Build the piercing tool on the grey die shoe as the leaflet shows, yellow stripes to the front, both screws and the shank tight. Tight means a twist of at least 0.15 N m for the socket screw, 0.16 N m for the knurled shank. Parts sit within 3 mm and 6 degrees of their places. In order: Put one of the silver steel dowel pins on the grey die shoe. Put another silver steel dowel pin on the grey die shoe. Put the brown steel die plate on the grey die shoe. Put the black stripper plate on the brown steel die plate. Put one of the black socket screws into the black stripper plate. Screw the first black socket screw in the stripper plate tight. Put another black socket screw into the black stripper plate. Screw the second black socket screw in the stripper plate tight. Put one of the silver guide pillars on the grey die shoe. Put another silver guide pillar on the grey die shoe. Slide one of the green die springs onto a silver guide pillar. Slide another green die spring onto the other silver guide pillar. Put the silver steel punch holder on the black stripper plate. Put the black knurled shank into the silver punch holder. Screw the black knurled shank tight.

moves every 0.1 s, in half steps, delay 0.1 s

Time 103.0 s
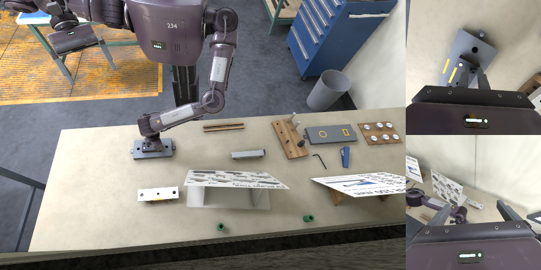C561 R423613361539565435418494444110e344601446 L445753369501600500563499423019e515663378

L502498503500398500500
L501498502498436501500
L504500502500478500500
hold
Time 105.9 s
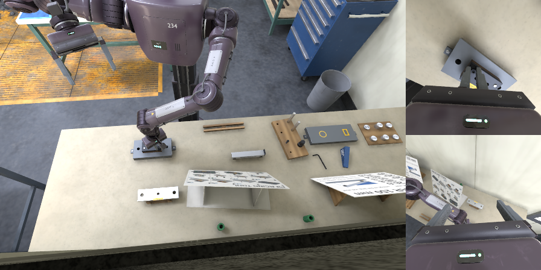C561 R423613361539565435418494444110e344601446 L445753369500600500409500459012e508645372

L500498500498608501500e475460496
L500498500498610501500
L500498500500610500500
L500498500500608500500
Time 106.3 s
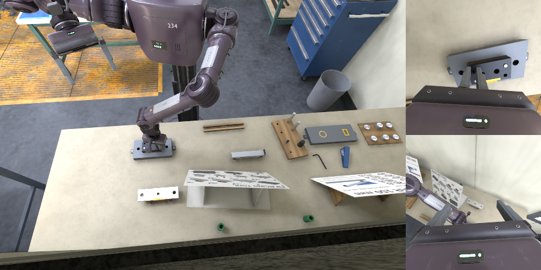C561 R424613361539565435418494444110e344601446 L445753369500600500408500540012e503636371

L500498500498608501500e488488501
L500498500500608503500e497502500
L498498501501608502500e498502501
L498498501500610500500e497502502
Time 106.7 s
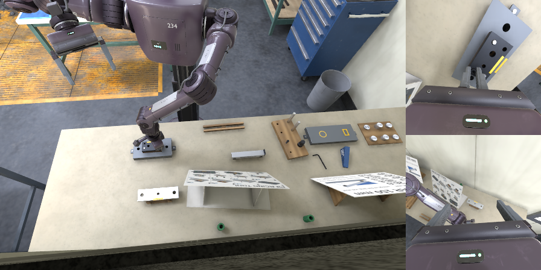C561 R424613361539565435418494444110e344601446 L445753369500600501478499598012e501634371

L498498501498608501500e503506500
L500498503501608502500e500508500
L500498503501610502500e500504500
L500498503501608502500e503504500
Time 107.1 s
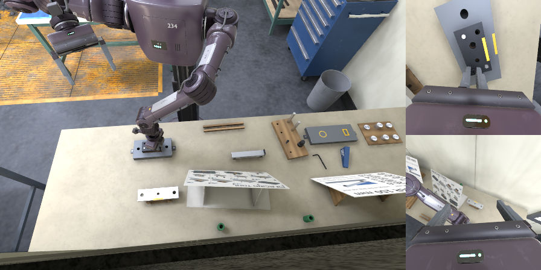C561 R423613361539565435418494444110e344601446 L445753369501600500558499582012e501635371

L500498503501600502510e498500501
L500498503500564500507
hold
hold
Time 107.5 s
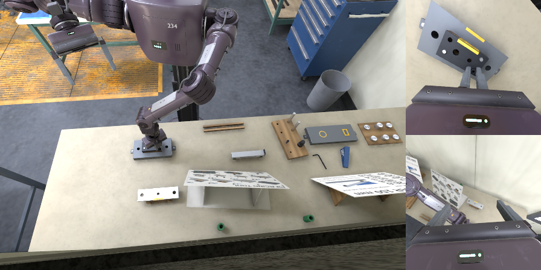C561 R423613361539565435418494444110e344601446 L445753369501600500584499554022e500634372

L504500502501492502500
L504500502501452502500
L504498502500412500500
L503498500500394500500
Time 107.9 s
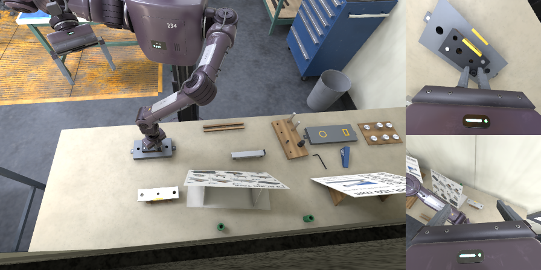C561 R423613361539565435418494444110e344601445 L445753369500600501561499580019e503637371

L503500500500392500500
L501500502499390498500
L502498503499390498500
L502498503498392501500
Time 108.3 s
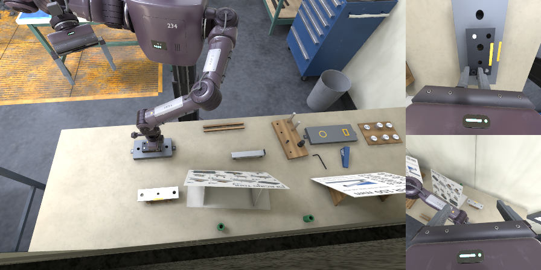C561 R423613361539565435418494444110e344601446 L444753369500600501481499598019e508646372

L503498500498392501500
L504498502500392500500
L504500502500392500500
L501500502500392500500
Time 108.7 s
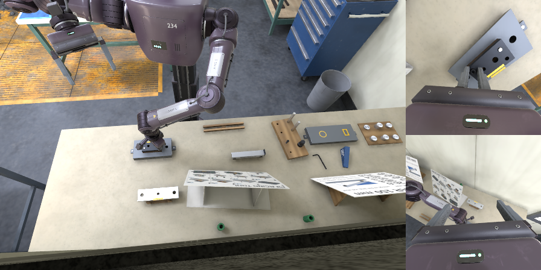C561 R424613361539565435418494444110e344601446 L445753369499600500415499553019e512653374

L501498502500392500500
L502498503500390500500
L502498503500390500500
L501498502499392498500
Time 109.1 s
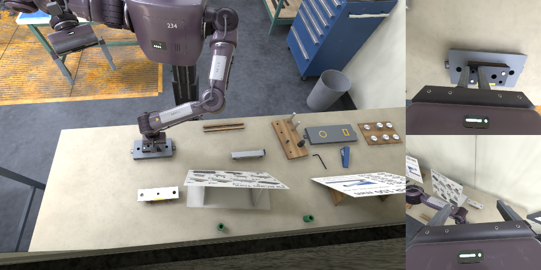C561 R423613361539565435418494444110e344601446 L445753369499600500404500472019e515660377

L503500500499392498500
L503500500498392501500e498512507
L504498502498390501500e497500500
L502498503500390500500e494496499
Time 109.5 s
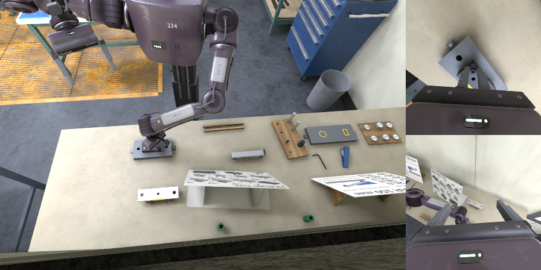C561 R423613361539565435418494444110e344601446 L445753369500600499456499410019e515663379

L501498502500392500500e493494498
L501498502500392500500e494498499
L501498502500390500500e496498501
L502498503500390500500e496494498
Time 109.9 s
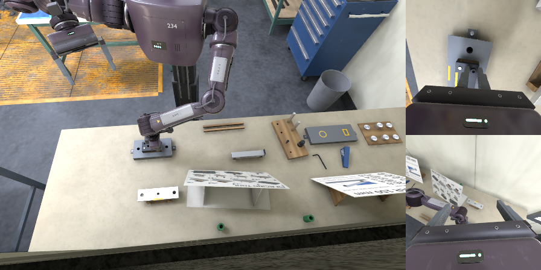C561 R423613361539565435418494444110e344601446 L445753369501600500546500411019e514663378

L504498502500392500500e497498500
L503498500500392500500e497500500
L501498502500398500500
L501498502498436501500
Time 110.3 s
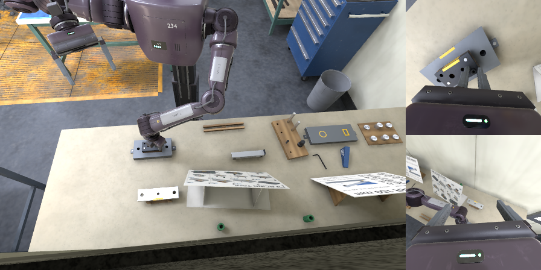C561 R423613361539565435418494444110e344601445 L445753369501600500593499462019e514664379

L502500503500478500500
hold
L502498503500500500481
hold
hold
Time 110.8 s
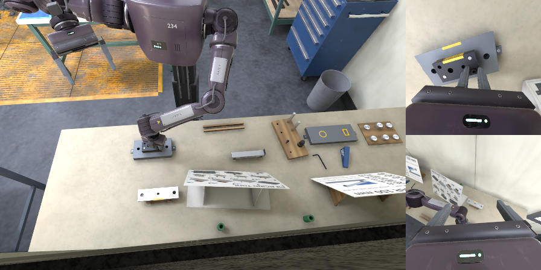C561 R423613361539565435418494444110e344601445 L445753369501600500596499472019e515665379

hold
hold
hold
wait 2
L501498502500544500500
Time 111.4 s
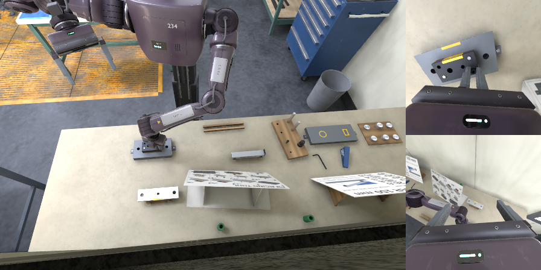C561 R423613361539565435418494444110e344601446 L445753369501600500596499472012e515665379

L501498502500588500500e493474488
L501498502501602502500
L501498502501602502500
L501498502500602500500
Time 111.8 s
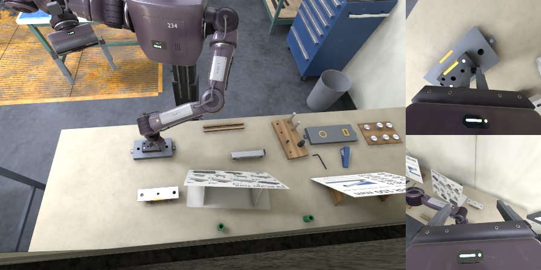C561 R423613361539565435418494444110e344601446 L445753369501600500562500421012e514659376

L501498502498602501500e486468485
L500498503498600501500
L500498503500600500500
L501498502500602500500
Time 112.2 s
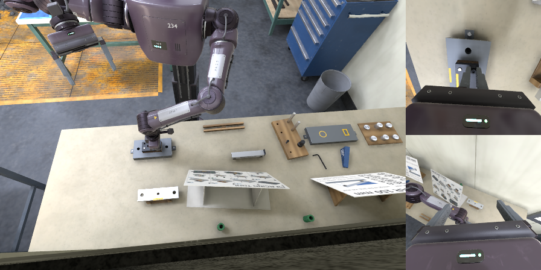C561 R424613361539565435418494444110e344601446 L445753369500600499489499401012e511653374

L501498502500602500500
L501498502500602500500e484466492
L501498502500602500500
L501498502500602500500
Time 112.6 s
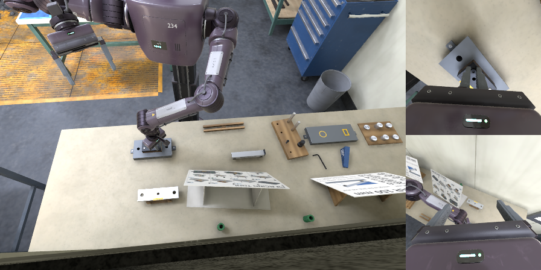C561 R423613361539565435418494444110e344601446 L445753369500600500416500445012e508646372

L501498502501602502500
L501498502501602502500e478464497
L501498502498602501500
L500498500498602501500
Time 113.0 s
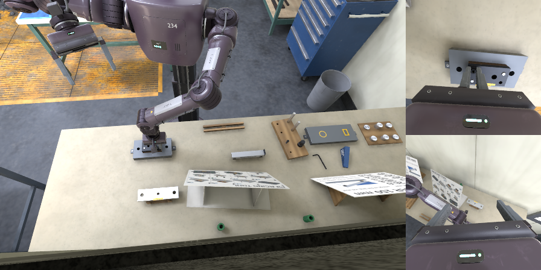C561 R424613361539565435418494444110e344601446 L445753369500600500401500511012e504638371

L500498500500602500500
L500498500500602500500e487488502
L500498500498602501500e496498501
L500498503500600503500e497502500
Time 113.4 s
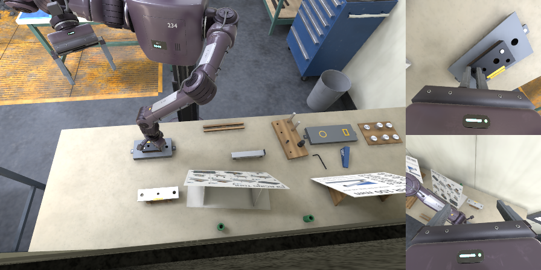C561 R423613361539565435418494444110e344601446 L445753369500600500437500578012e501634371

L500498503501600502500e500506500
L501500502500602500500e498508501
L502500503500602500500e501504502
L504500502500602500500e494498502
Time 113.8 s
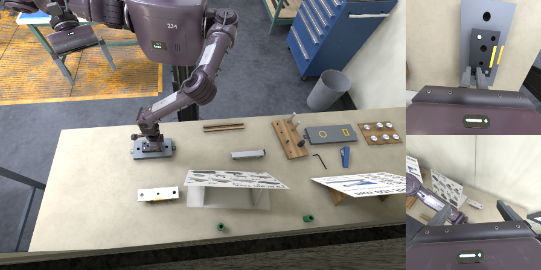C561 R423613361539565435418494444110e344601446 L444753369500600500509500600012e502635371

L504500502500600500500e498502501
L503498500500586500500e498502501
L503498500500566500500e498504501
L503498500500550500500
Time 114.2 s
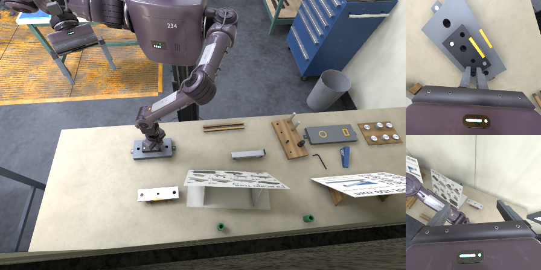C561 R423613361539565435418494444110e344601445 L445753369500600501570499571012e501635371

L503498500500536500500
L503498500500518500500
hold
hold
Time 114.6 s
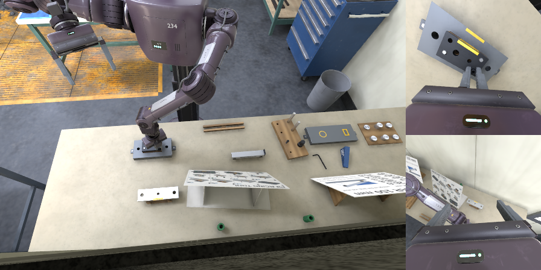C561 R423613361539565435418494444110e344601445 L445753369500600501584499555012e501634371

hold
L501498502500502500510
L501498502500502500507
L501498502498500501500
hold
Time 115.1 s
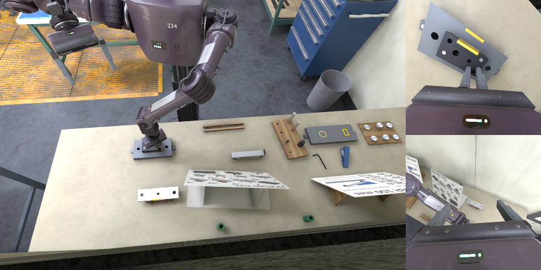C561 R423613361539565435418494444110e344601445 L445753369500600500584500554018e500633372

hold
hold
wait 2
L504482502
L508466501500498500500
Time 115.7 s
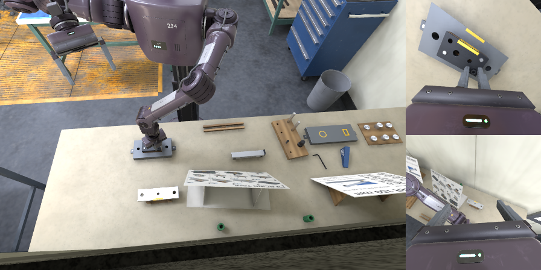C561 R423613361539565435418494444110e344601445 L445753369500600500584500554019e501632371

L527462503500494500500
L554466505500490500500
L578470507500480500500
L596474509500468500500
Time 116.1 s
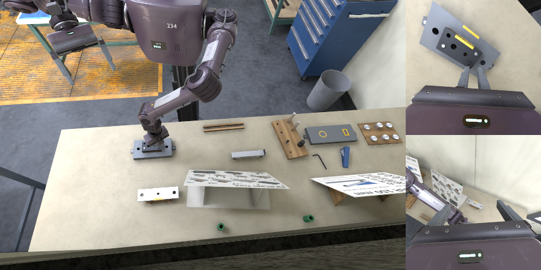C561 R423613361539565435418494444110e344601445 L452745369500600500581500559019e512626368

L603480508500460500500e600494491
L606486509502456499509e619512499
L607488510502452499500e616512509
L606490509500450500500e609504519
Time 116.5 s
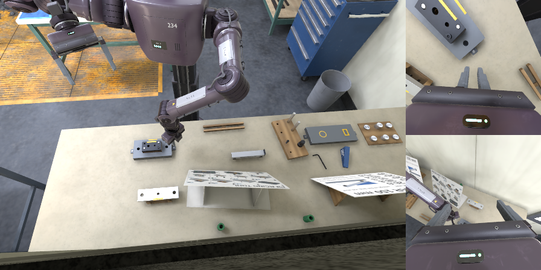C561 R424613361539565435418494444110e344601446 L475741371500600501558499581019e537626368

L604490510500450500500e611506529
R502500503 L606492511500450500500e614514543
L607492510500450500500
L609494509500450500500
